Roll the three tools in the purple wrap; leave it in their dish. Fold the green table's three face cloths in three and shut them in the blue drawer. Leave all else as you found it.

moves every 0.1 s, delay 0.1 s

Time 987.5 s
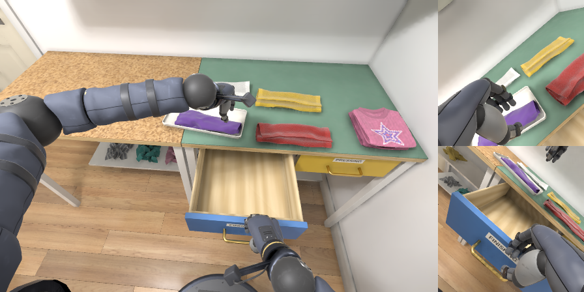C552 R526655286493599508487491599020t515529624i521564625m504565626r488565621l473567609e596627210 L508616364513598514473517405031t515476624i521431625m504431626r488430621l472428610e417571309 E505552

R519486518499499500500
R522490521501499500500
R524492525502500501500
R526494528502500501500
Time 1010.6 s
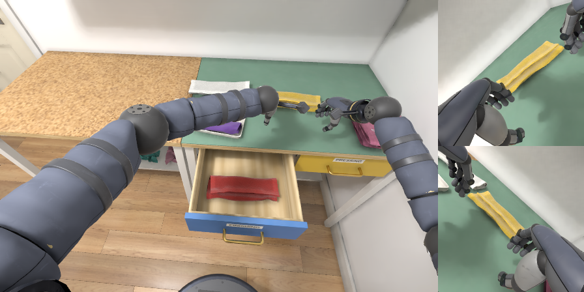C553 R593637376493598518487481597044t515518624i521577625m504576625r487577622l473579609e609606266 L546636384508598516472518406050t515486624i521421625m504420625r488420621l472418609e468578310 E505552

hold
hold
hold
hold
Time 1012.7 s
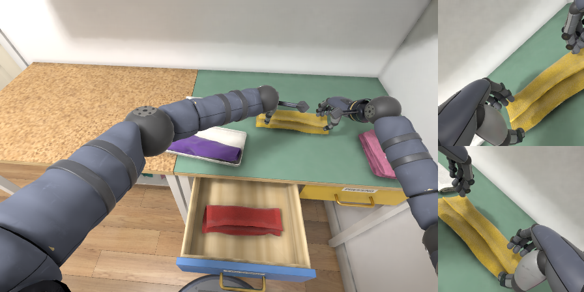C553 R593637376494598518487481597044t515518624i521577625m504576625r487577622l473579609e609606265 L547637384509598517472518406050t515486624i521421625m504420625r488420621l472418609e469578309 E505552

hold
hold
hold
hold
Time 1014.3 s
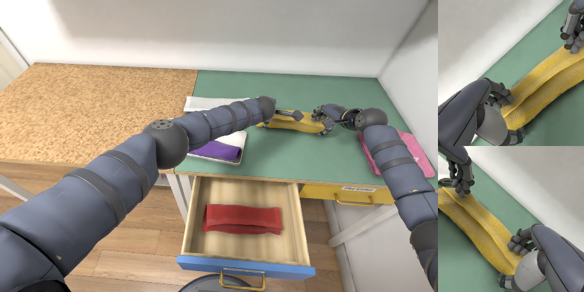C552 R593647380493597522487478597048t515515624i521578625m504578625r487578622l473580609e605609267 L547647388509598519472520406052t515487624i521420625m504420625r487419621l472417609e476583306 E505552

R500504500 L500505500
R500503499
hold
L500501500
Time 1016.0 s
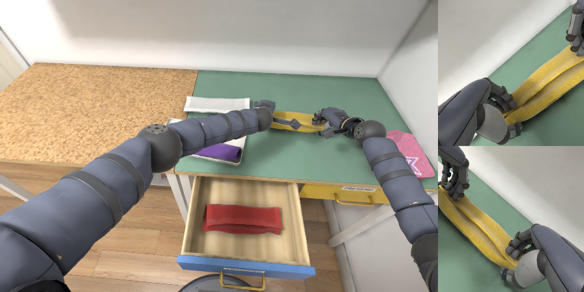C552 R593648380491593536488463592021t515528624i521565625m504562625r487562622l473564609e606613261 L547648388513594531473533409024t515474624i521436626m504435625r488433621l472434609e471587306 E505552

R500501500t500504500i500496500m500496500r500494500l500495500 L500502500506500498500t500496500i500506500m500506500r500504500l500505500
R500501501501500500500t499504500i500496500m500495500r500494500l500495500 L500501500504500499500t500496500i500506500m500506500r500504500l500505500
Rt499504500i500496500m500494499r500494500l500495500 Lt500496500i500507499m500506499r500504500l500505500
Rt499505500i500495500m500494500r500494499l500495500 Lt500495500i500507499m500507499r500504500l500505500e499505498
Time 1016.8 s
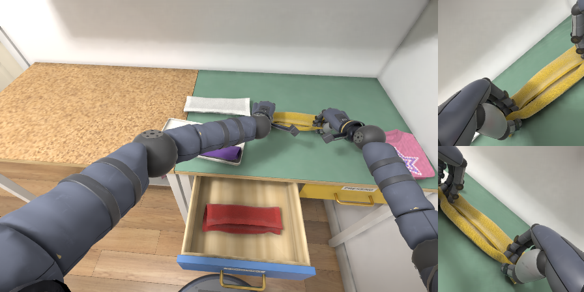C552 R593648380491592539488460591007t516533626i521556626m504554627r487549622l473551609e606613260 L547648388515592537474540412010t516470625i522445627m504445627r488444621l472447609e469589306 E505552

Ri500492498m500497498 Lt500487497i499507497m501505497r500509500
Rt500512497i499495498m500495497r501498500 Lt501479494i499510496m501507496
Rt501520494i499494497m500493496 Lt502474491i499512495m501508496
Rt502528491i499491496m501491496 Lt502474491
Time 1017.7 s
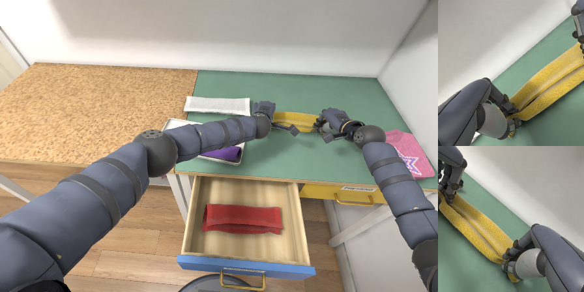C552 R593648380491591539488460591000t516536626i521552626m503551627r488548622l473549609e606613260 L547648388515592537474540412005t515468625i520449626m503447626r487452622l472451609e469589306 E505552

hold
R501498501i499486494 L499499501
R501495501500500500500i499485494 L499495500501500500500
R501492501m502490495 L499492500
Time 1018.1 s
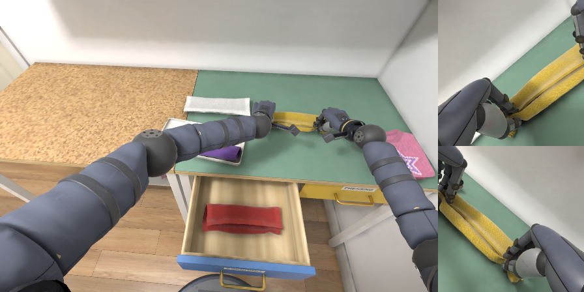C552 R593647380491592539488460591000t515538626i521554626m503552627r488548622l473549609e606613260 L547647388515591538474540412005t516468625i521449626m504447626r487452622l472451609e468589306 E505552

R500489501501500500500 L499489500
R500487502 L499488500
R500487502 L499488499
R500487502 L500487499
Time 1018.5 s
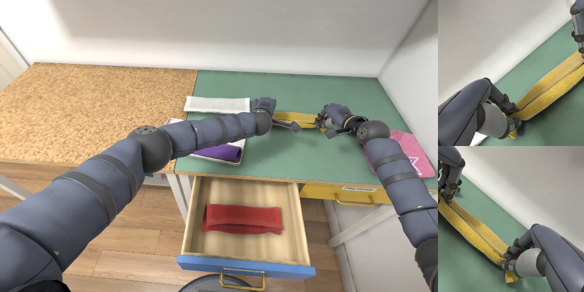C552 R593643381491591540488459590000t516538626i520554627m505552627r488547622l473549609e607612260 L547643388515591538474541412004t516468625i521449626m504447626r487453622l472451609e467588307 E505552

R500488502 L500487500
R500492502 L500491499
hold
hold
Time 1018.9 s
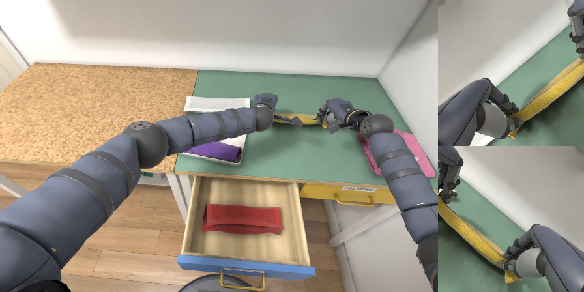C552 R593638381491591540488459590000t516538626i520554627m505552627r488547622l473549609e607611261 L547638387515591538474541412004t516468625i521449626m504447626r487453622l472451609e465586308 E505552

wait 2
R500496499501500500500 L500496499501500499500
R500492498 L499492497
R500490497501500500500 L499491496502500499500e494494504
R500491497502500500500 L499491496e495494504
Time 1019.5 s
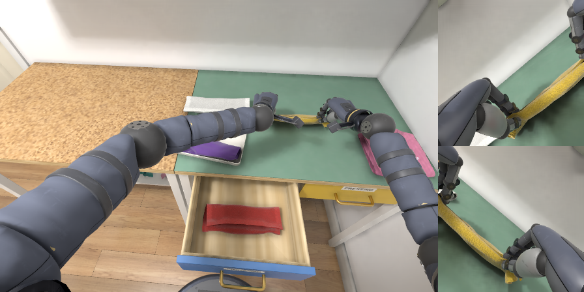C552 R593636381491591541488458590000t516538626i520554627m505552627r488547622l473549609e608611261 L547636386515591539474542413004t516468625i521449626m504447626r487453622l472451609e462585309 E505552

R500491497 L500491496502500500500e495498502
R500492498501500501500 L500492496
R500495499 L499494497
hold
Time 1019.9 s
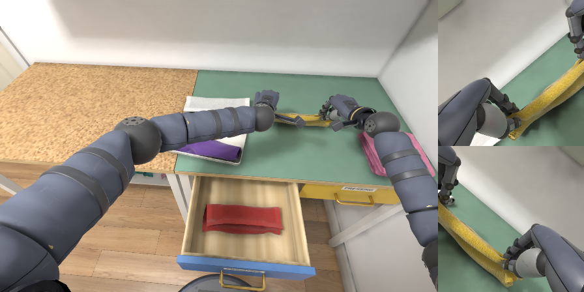C552 R593633380490590543488456589000t516538626i520554627m505552627r488547622l473549609e609611260 L547633385516590541475544414004t516467625i521449626m504447626r487453622l472451609e460584310 E505552

hold
hold
hold
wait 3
R499492493499500499500 L499492492499500500500
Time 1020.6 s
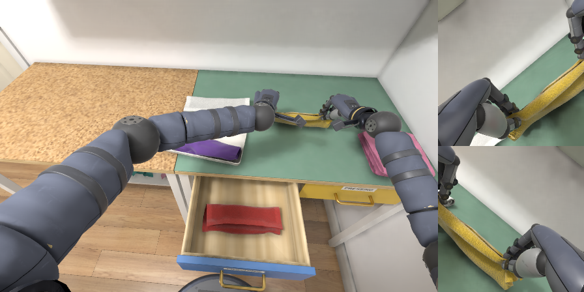C552 R593633380490590543488456589000t516538626i520554627m505552627r488547622l473549609e609611260 L547632385516590541475544414004t516467625i521449626m504447626r487453622l472451609e460584310 E505552

R499485486498500499500 L499485483498500500500
R498486482498500500500 L498486478498500501500
R498492479497500500500 L497492476497500501500
R498497474497500499500 L497496472497500501500e489498502
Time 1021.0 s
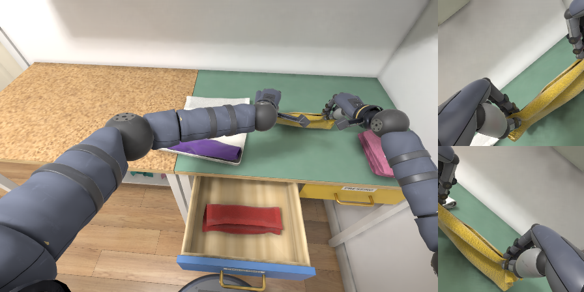C552 R593628374491591540488459590000t516538626i520554627m505552627r488547622l473549609e613610255 L546628377515591539474541413004t516467625i521449626m504447626r487453622l472451609e456583311 E505552

R498499470497500499500 L497499469497500501500e490499501
R498499466496500500500 L498500465497500501500e491502500
R497499462496500500500 L497500463497500501500e492504499
R496500461497500500500 L496500462497500501500e493505499
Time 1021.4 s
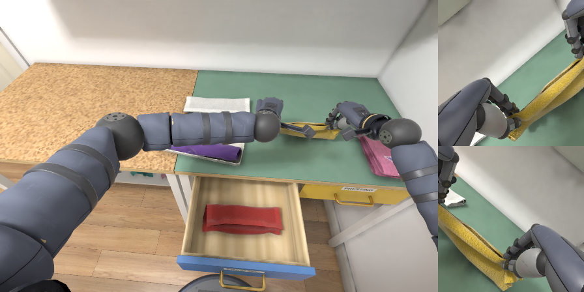C552 R592628360492593536488463592000t516538626i520554626m505552627r488547622l473549609e618610243 L545628363514593535474537411004t516468625i521449626m504448626r487453621l472451609e451584311 E505552

R496500461497500500500 L496500462496500501500e494506498
R495500462496500500500 L496500462496500501500e496505498
R495500463496500499500 L495499464497500501500e496503499
R493501464496500499500 L493501465497500501500e496504499
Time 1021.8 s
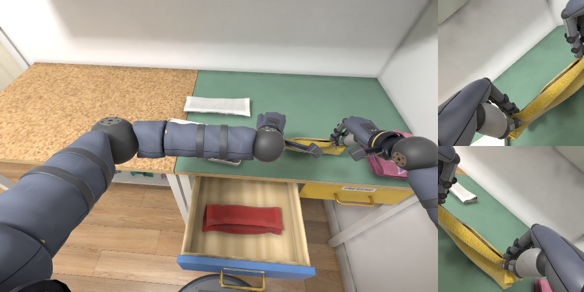C552 R590628345492594532488467594000t516538626i520554626m505552627r488547622l473549609e621608233 L544628348513594530474533409004t516468625i521449626m504448626r487453621l472451609e449586310 E505552

R490502465497499500500 L490502465496500502500
R488503466497499500500 L487503466
R486504468497500499500 L486504468497500501500
R483505472496500500500 L484505472497500501500e490505497
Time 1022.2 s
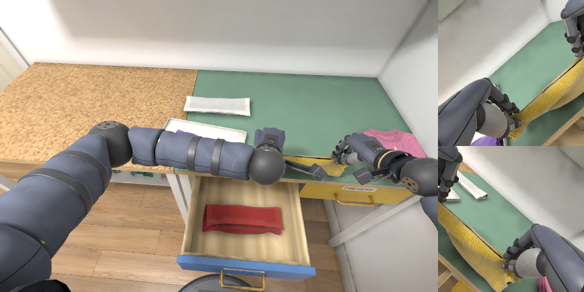C552 R586629328493596527487472595000t516538626i520554626m505552627r488547622l473549609e624605218 L539628331511596526473528408004t516468625i521449626m504448626r487453621l472451609e446589309 E505552

R482505477497500500500 L482505477497500501500e487503498
R479506482498500500500 L479507482e484504497
R476508485 L476508485
R473510487 L473509487
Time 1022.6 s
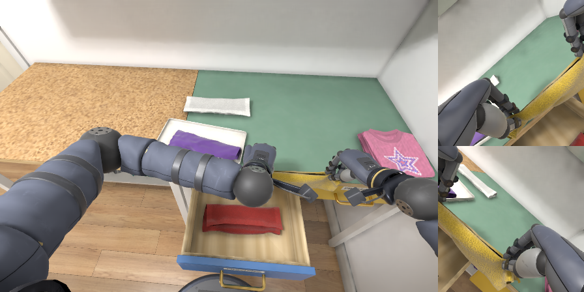C552 R577631318493597524487475596000t516538626i520554626m505552627r488547622l473549609e620609213 L531631321510597523473525407004t516468625i521449626m504448626r487453621l472451609e439591308 E505552

R471511488 L471511488
R469512491 L469513491
R470513493 L469514493e470500493
R472514496 L472515495
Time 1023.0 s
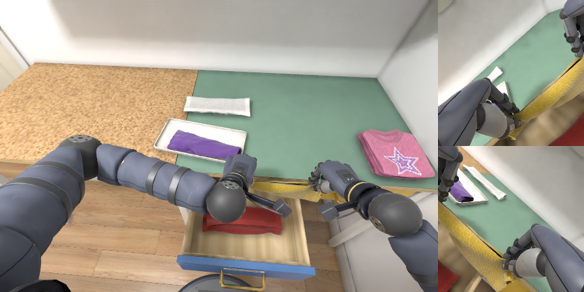C552 R564637313493597524487475596000t516538626i520553626m505552627r488547622l473549609e611618212 L518636316510597523473525407004t516468625i521449626m504448626r487453621l472451609e426593304 E505552

R474515498 L474515498
R475517499 L475516499
R475518499501500500500 L475517499
R477519499 L477519500e477500489
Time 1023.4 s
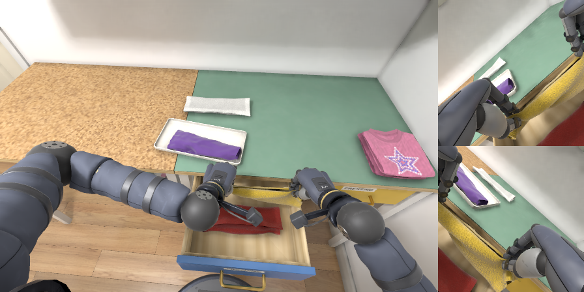C552 R553643312493597524487475596000t516538626i520553626m505552627r488547622l473549609e600625211 L506643315510597523473525407004t516468625i521449626m504448626r487453621l472451609e414594299 E505552

R481520499501500500500 L481520500501500500500e482500490
R489520500 L488520500e489503492
R495519500 L495519500e495506494
R499518500 L498518500e499507495
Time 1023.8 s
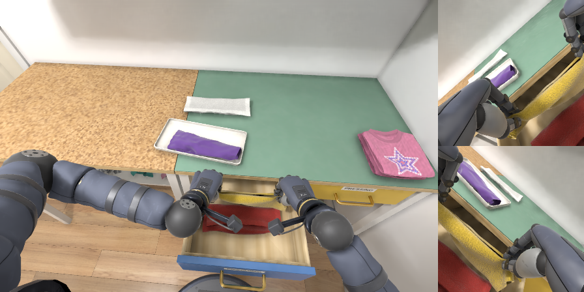C552 R546651312493597525487474596000t516538626i520554626m505552627r488547622l473549609e595628209 L500651315511597524473526407004t516468625i521449626m504448626r487453621l472451609e410595296 E505552

R500518500 L500518500e501507496
R500518500 L500518500e502507497
R500516500 L500517500e502506497
R500510500 L500510500
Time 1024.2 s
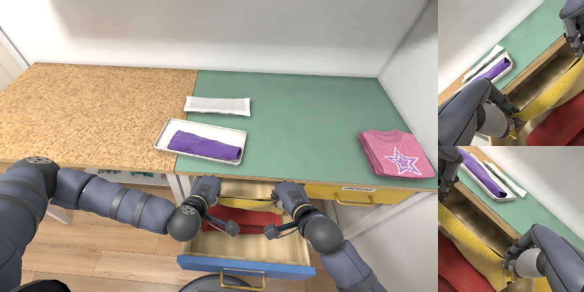C552 R546659312493597525487474596000t516538626i520554626m505552627r488547622l473549609e593628207 L499659315510597524473526407004t516468625i521449626m504448626r487453621l472451609e410598294 E505552

hold
hold
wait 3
R501499500
hold
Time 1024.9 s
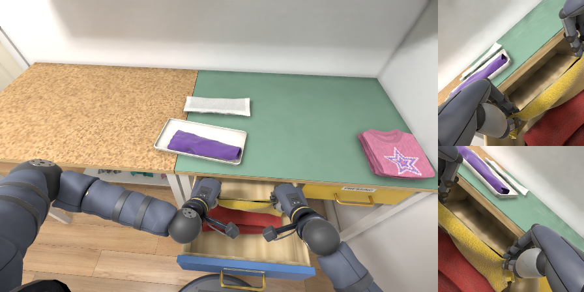C552 R546662312493597525487474596000t516538626i520554626m505552627r488547622l473549609e592628207 L499661315510597524473526407004t516468625i521449626m504448626r487453621l472451609e410599294 E505552

R500499500
hold
hold
R500505503 L500505500
R501509506 L500509501
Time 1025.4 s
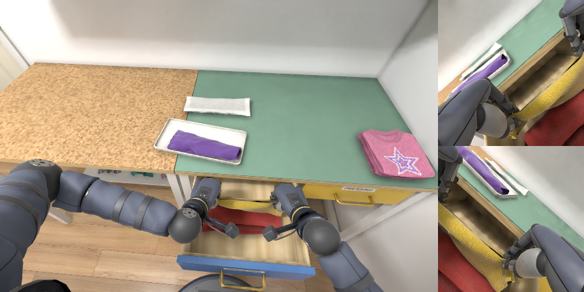C552 R546662312493597525487474596000t516538626i520554626m505552627r488547622l473549609e592628207 L499661315510597524473526407004t516468625i521449626m504448626r487453621l472451609e410599294 E505552

R501511504 L500511500
R500511500499500500500 L500511499499500500500
R500511495 L500511497
R499510493499500500500 L499510496498500500500
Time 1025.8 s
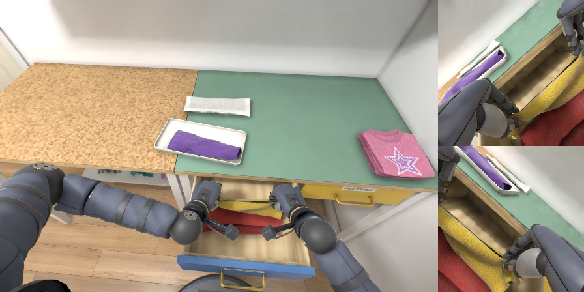C552 R546667313493597524487475596000t516538626i520553626m505552627r488547622l473549609e591628207 L499666315510597523473525407004t516468625i521449626m504448626r487453621l472451609e411601292 E505552

R499510493498500499500 L499510495498500501500
R499510492497500499500 L499509494498500501500e503501501
R500509492497500500500 L500509493497500501500
R500508491497500500500 L499508493497500501500
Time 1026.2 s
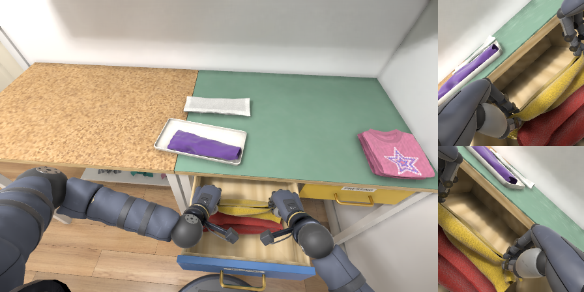C552 R546670310494597522487478597000t516538626i520553626m505552627r488547622l473549609e591628205 L499670313510597521473523406004t516468625i521449626m504448626r487453621l472451609e412602292 E505552

R500508491497500499500 L499508491497500501500
R499508490497500499500 L499508491498500501500
R499507490 L499508491498500501500
R499507490498500500500 L499507490498500500500
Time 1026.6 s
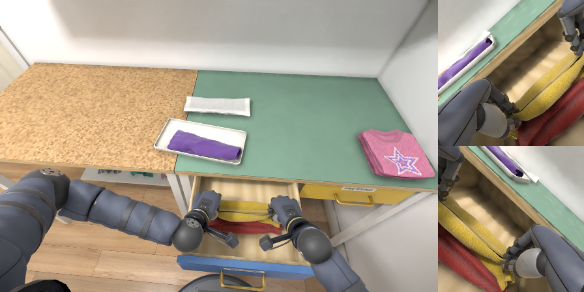C552 R545675305495598517487482598000t516538626i520553626m505552627r488547622l473549609e590628202 L499675309508598516473518406004t516468625i521449626m504448626r487453621l472451609e413604291 E505552

R500506490497500500500 L499506489498500500500
R499506490497500500500 L499506489497500501500
R499506490497500500500 L499506489497500501500
R499506490 L499505490498500501500
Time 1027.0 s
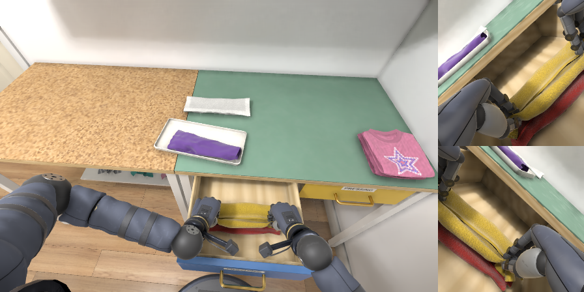C552 R545677301494599514487486598000t516538626i520553626m505552627r488547622l473549609e590627200 L498677304507599513473514405004t516468625i521449626m504448626r487453621l472451609e413606289 E505552

R500504494499500499500t502526489 L500503494
R500501498 L500501498499501500500
hold
hold
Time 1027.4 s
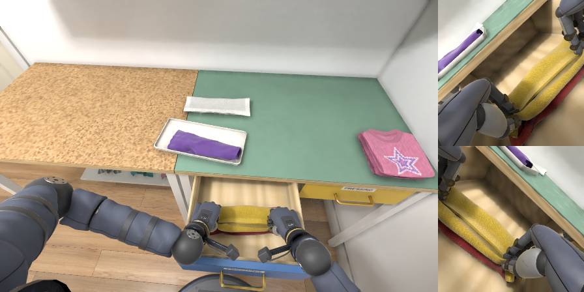C552 R545678299495599512487487598000t516538626i520553626m505552627r488547622l473549609e590627199 L498679302507599511472512405004t516468625i521449626m504448626r487453621l472451609e413607288 E505552

hold
R500500499499500500500 L500499499
R500500498t501518493i500492497m500497497r499505501l498505501 L500499498499500500500t501481494i499506498m500501499r499495501l499496501e502498503
R500500498498500500500t500499498i501508500m499512500r499513501l497517502 L500499498498500501500t500498498i500490501m500488500r499482502l498484502
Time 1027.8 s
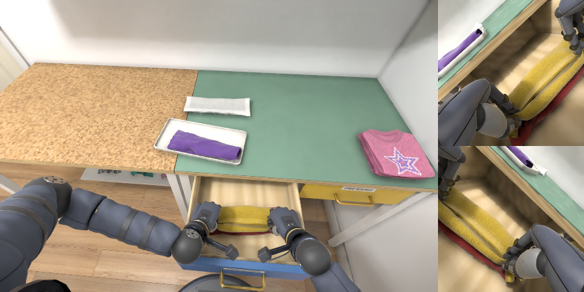C552 R545678299495599511487488598000t516538626i520553626m505551627r488547622l473549609e590627199 L498678302507599511472512405004t516468625i521449626m504448626r487453621l472450609e413607288 E505552

R500500497t499481499i500517500m499521499r499527500l499524501 L500499498t499513499i500475501m500479501r500474501l499476501
R500499498498500500500t499477499i500520500m500525500r500521499l501522499 L500499498498500500500t499517500i500477500m500483500r500475500l501477499
R500499498i500518499m500516499r501512499l502513498 L500499498t499516500i500482498m500486499r501487499l502487498
R500498498499500500500t500492499i500509499m500506499r501507499l502507498 L499499498499500501500t500507500i500493498r501494499l502493498
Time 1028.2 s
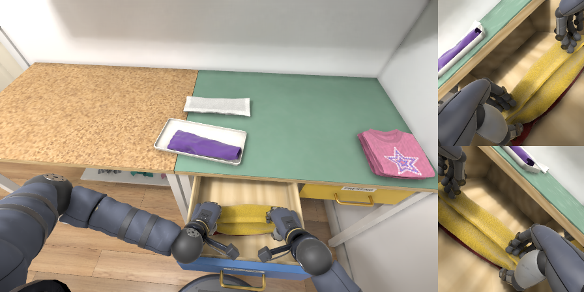C552 R545678297495600509487491599042t515518624i521574626m504577626r487573622l472577610e591627199 L498678301506599508472509404041t515482625i521425627m504427626r487423623l472423610e413606289 E505552

R500499498498500500500t500498500l501503499 L499499498499500501500t500502500
R500499498 L501499498498500500500l500498500
R499498498499500500500 L501499498t500499500
Rt500501500 L500499498499500500500
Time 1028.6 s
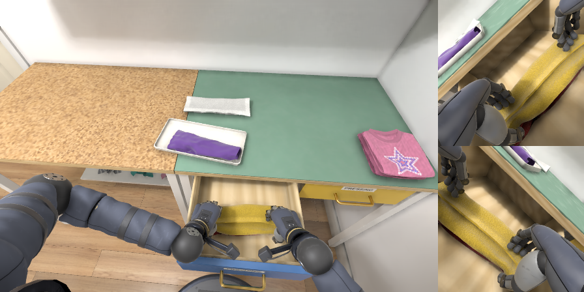C552 R545677296495600507487493599046t515516624i521577625m504577625r488577621l473580609e591626199 L498677300506600506472507404046t515484625i521423625m504423625r488422622l472420609e413606290 E505552

R499499498498500500500 L499498498499500501500
R500498498 L499498498499500501500
R500498498499500499500 L500498498499500500500
R500499498499500499500 L500499499498500500500
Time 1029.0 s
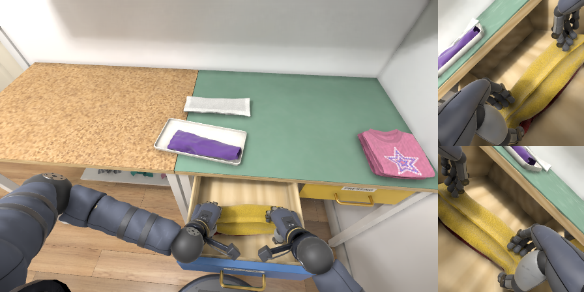C552 R545677296496600505487495599046t515516624i521577625m504577625r488577621l473580609e591626200 L498677299505600504472506404046t515484624i521423625m504423625r488422622l472420609e413605290 E505552

R500499498499500500500 L500499499
R500499499 L500499499
hold
hold
R500495500 L500495500
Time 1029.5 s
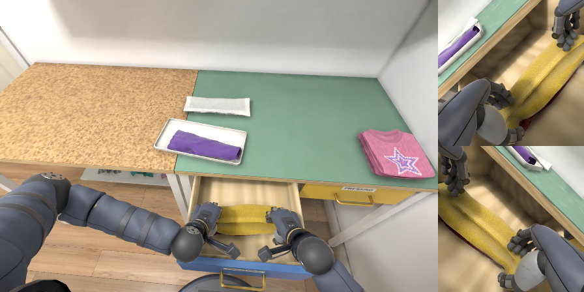C552 R545677295496600504487496599046t515516624i521577625m504577625r488577621l473580609e591626200 L498676298505600503472504404046t515484624i521423625m504423625r488422622l472420609e413605290 E505552

R500490500 L500490500
R500486501 L500486501
R501484501 L499484501e499492506
R501481501 L499481501
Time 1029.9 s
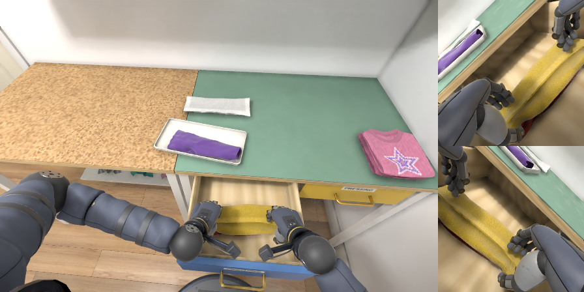C552 R545673295496600504487496599046t515516624i521577625m504577625r488577621l473580609e592626200 L498673298505600503472504404046t515484624i521423625m504423625r488422622l472420609e412604290 E505552

R501478503501500500500 L500479503501500500500
R501475506502500500500 L500475506502500500500
R501472508502500500500 L500472508503500500500
R501471510502500501500 L501471510503500499500e498486509
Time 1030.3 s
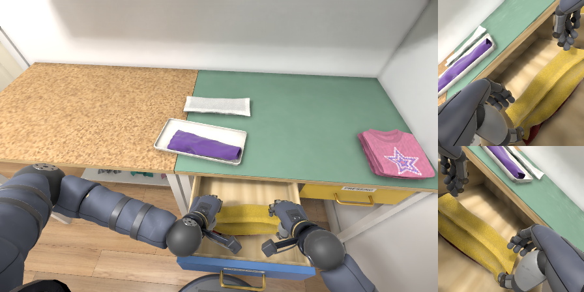C552 R545663296496600505487494599046t515516624i521577625m504577625r488577621l473580609e593626202 L498663300505600504472506404046t515484624i521423625m504423625r488422622l472420609e411600293 E505552

R501471512503500501500 L501472512502500499500
R499473514 L499473515502500499500
R497474516502500500500 L496474516502500499500
R495476519503500500500 L494475518502500500500
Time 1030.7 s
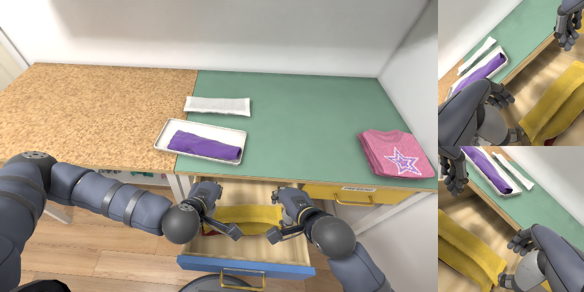C552 R545649303495599509487490599046t515516624i521577625m504577625r488577621l473580609e592629211 L497649306506599509472510405046t515484624i521423625m504423625r488422622l472420609e408592296 E505552

R493477522 L492477521502500500500e489479505
R491477524502500500500 L490477524502500499500
R490479524502499500500e492505536 L489479525502500499500
R493487515 L493487516
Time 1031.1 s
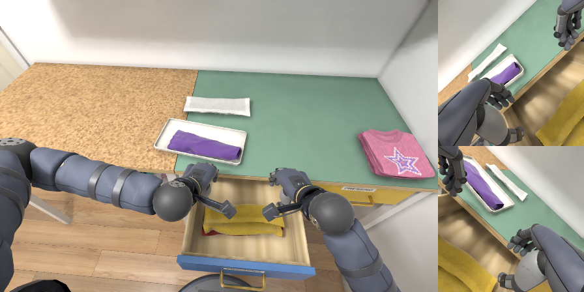C552 R542639312495599513487487598046t515516624i521577625m504577625r488577621l473580609e588632226 L494639316507599512472513405046t515484624i521423625m504423625r488422622l472420609e402584297 E505552

R498495505
L500500500
hold
hold
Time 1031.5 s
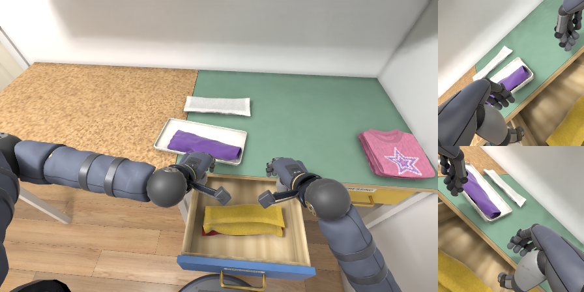C552 R540637315495599513486486598046t515516624i521577625m504577625r488577621l473580609e588632228 L493637319507599512472514405046t515484624i521423625m504423625r488422622l472420609e401582297 E505552

hold
R500501501
L500501500
hold
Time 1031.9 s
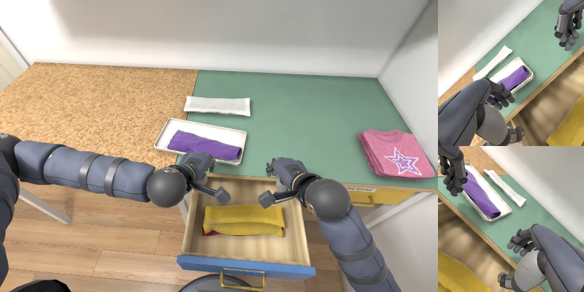C552 R541637315495599513486486598046t515516624i521577625m504577625r488577621l473580609e588632228 L493637319507599512472514405046t515484624i521423625m504423625r488422622l472420609e402583297 E505552

hold
hold
R496492511501500500500 L497491512501500500500
R493484524 L494484524
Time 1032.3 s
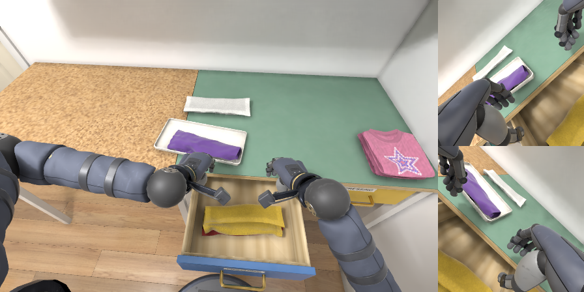C552 R540637316495599513486486598046t515516624i521577625m504577625r488577621l473580609e588632228 L492637319507599512472514405046t515484624i521423625m504423625r488422622l472420609e401583297 E505552

R491483531501500501500 L492483530
R491486532 L491485532e492482500
R491490532501500500500 L491489533501500499500e493483500
R491493534 L492493535
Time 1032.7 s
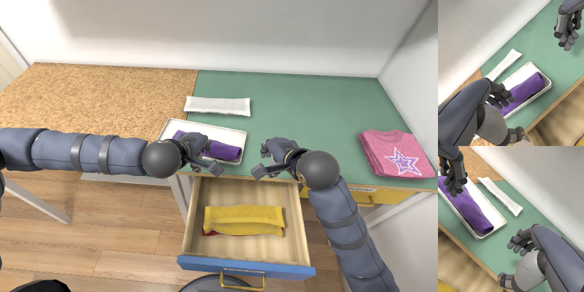C552 R536630331494599515486485598046t515516624i521577625m504577625r488577621l473580609e581631246 L488630334508599514472515405046t515484624i521423625m504423625r488422622l472420609e397574297 E505552

R490497539 L490497538501500500500
R488499543502500500500 L489499542502500500500
R487500545e497485535 L488501546
R487500547e506478539 L488501547
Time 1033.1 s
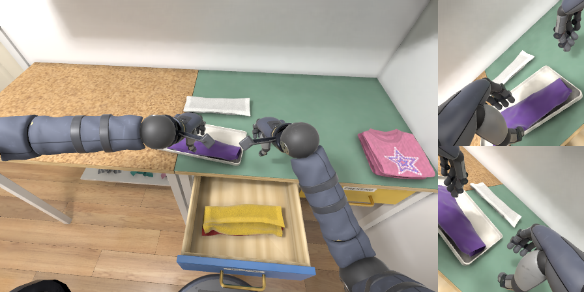C552 R531629349495599516486483598046t515516624i521577625m504577625r488577621l473580609e577627261 L484629353508599515472517405046t515484624i521423625m504423625r488422622l472420609e397571297 E505552

R489501548502501501500e505475539 L488500548501500499500
R489501547e503474536 L489500548502500499500
R490501545e502473535 L490501545
R492501543502500500500e498474531 L492501542
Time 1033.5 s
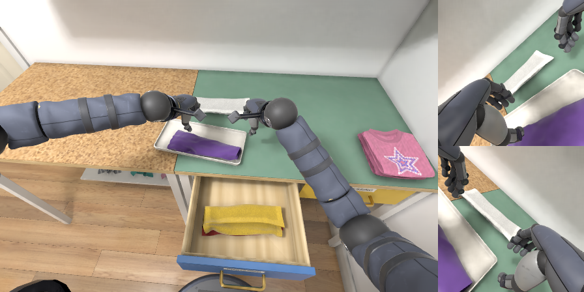C552 R525629370494598517487482598046t515516624i521577625m504577625r488577621l473580609e578615278 L479630373509598516472518406046t515484624i521423625m504423625r488422622l472420609e400569300 E505552

R495502539e491480524 L495501539501500500500
R496503536e486484519 L497502535502500500500
R497505533501500501500e485486516 L497505532
R497507531 L497507531
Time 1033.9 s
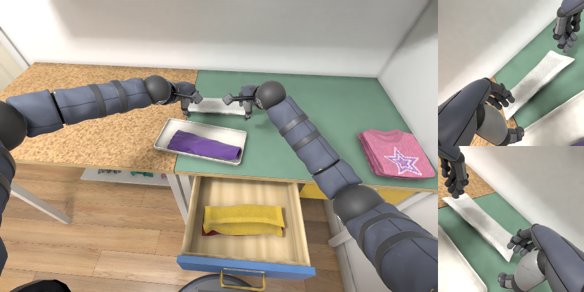C552 R523631386494598518487481597046t515516624i521577625m504577625r488577621l473580609e572607288 L477631389509598518472519406046t515484624i521423625m504423625r488422622l472420609e407569305 E505552

R498509530502500500500 L498509530
R499511529 L499511528501499500500
R499512526 L499511526e523504509
R499512523 L499511523501500499500e522503508
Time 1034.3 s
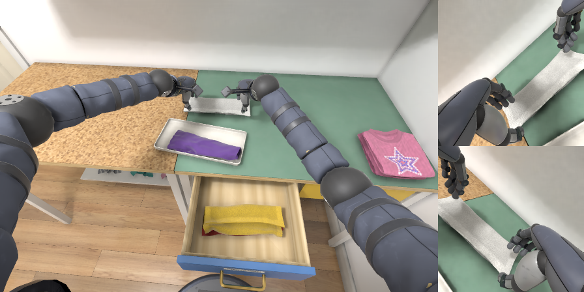C553 R522634397494598519486480597046t515516624i521577625m504577625r488577621l473580609e567602292 L476635401509598518473520406046t515484624i521423625m504423625r488422622l472420609e414570308 E505552

R500507514 L499506514
R500502504501500501500 L500502504501500500500
hold
L500499499
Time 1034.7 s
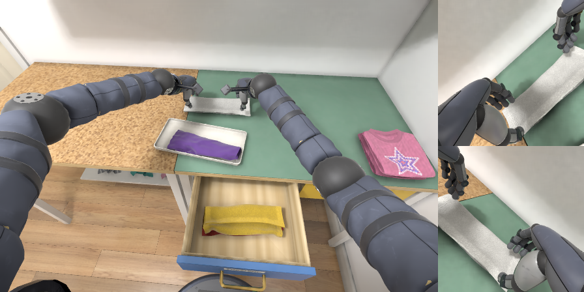C552 R522637402493598520486479597046t515516624i521577625m504577625r488577621l473580609e562597296 L476637406510598519472521406046t515484624i521423625m504423625r488422622l472420609e421571311 E505552

L499500500
hold
R500505499t500503500i500499500r500499500l500499500 L499504500t500497500i500502500r500502500l500501500
R500511498501500500500t501509499i500496500m500498500 L500511499501500500500t501491499i500505499m500502500
